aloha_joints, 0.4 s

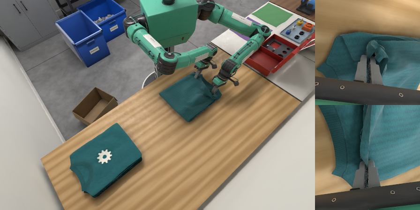R joints 94 -12 -108 102 -90 97 91, 376 95 849, 17 -41 -90, 34 -83 45, 4. L joints 67 50 -77 115 77 -66 -95, 543 138 852, 16 -40 -90, 33 -84 44, 5. Torso joints 578. Base. Camera 1127 -356 1900, -51 10 -86, 30 95 -7
[1.168, 0.870, -1.343, 2.011, 1.338, -1.153, -1.666, 0.04, 1.643, -0.207, -1.887, 1.785, -1.570, 1.695, 1.592, 0.04, 0.578, 0.000, 0.000, 0.000]

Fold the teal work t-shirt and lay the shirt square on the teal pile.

[1.169, 0.872, -1.341, 2.016, 1.338, -1.152, -1.666, 0.18, 1.646, -0.207, -1.883, 1.787, -1.565, 1.698, 1.592, 0.19, 0.578, 0.000, 0.000, 0.000]
